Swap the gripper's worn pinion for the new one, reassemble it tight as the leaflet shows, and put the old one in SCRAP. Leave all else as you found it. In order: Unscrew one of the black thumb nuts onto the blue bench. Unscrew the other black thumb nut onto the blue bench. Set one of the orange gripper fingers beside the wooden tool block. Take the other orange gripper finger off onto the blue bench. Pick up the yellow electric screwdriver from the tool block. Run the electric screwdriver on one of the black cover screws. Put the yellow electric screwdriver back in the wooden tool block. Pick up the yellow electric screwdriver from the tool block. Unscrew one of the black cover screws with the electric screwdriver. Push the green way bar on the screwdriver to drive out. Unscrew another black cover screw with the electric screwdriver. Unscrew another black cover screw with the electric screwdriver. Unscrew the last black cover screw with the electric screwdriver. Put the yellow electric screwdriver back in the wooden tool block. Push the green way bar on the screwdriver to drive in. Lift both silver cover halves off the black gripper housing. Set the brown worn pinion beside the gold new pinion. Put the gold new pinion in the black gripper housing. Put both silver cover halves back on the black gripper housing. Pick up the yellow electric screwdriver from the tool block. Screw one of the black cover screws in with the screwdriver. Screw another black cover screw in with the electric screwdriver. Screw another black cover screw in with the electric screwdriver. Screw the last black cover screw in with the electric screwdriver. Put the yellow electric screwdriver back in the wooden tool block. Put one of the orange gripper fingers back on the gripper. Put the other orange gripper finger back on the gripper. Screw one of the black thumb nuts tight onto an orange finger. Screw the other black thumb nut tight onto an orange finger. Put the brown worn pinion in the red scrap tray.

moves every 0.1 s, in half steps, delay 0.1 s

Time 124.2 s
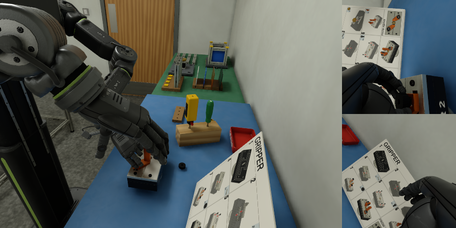C531 R484554313500600500600500509081t513490603i518589604m503590605r489590602l476588586e390528297 L474613369535590528439499579021t512475604i520441605m506441605r492466551l483467546e452556450

L501496508500562497500t501500500i500499500m500499500e530484553
L498496514500616497500t500501500i500498500m500498500e538510614
L498496517499638499500e544482616
L497498516499644499500e547430582
L495500512499638501500m500502500r500500504l500500503e544382529
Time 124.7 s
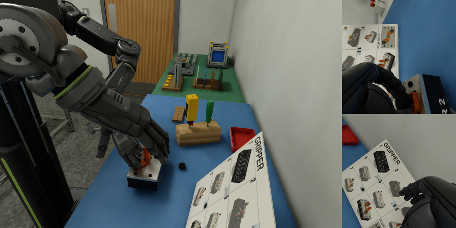C531 R485554314500600500600500509081t513490603i518589604m503590605r489590602l476588586e390528297 L474613369544589513473499596025t513476604i520439605m505439605r492466552l482467547e458550458

L501496508497594500500t500499500m500501500
L504492504496538502500t501493498i500503499m500503499r500500501l500500501
L499494499499468501500t501487496i500506499m500505498r500500497l500500498e489546512
L496496496499412501500t501486496i499506499m500506498r500500497e469602502
L500496494499374499500r500500498l501500498
